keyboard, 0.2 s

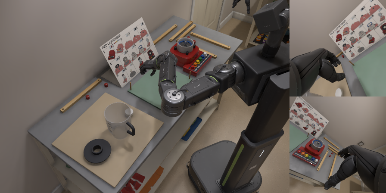R 541 765 1361, 0 100 0, -69 0 72, 81, tips 13 -10 103, 18 88 105, 3 90 105, -11 90 102, -24 88 86. L 6 977 1063, -14 99 9, 84 17 -51, 28, tips 13 -19 105, 17 -59 105, 3 -60 105, -11 -60 102, -23 -62 92. Base. Camera 2051, -1 74 67, 100 1 0

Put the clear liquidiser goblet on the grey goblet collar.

L> a20 s42 i1 q7 j2
